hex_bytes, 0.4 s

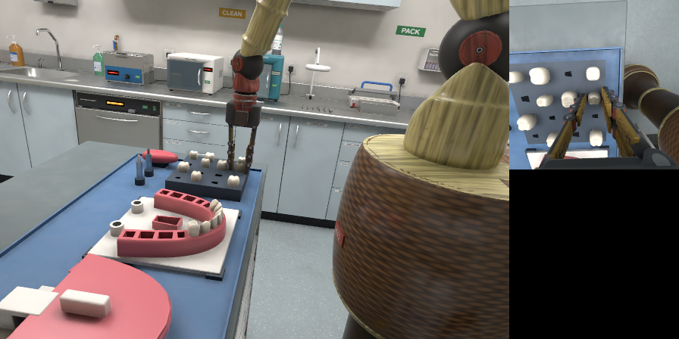R -11 343 866, 0 100 -1, 99 0 -11, 32. Base. Camera 404, 4 38 92, 100 -10 0

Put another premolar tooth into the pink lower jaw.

7FC808804800800800FF1800800800
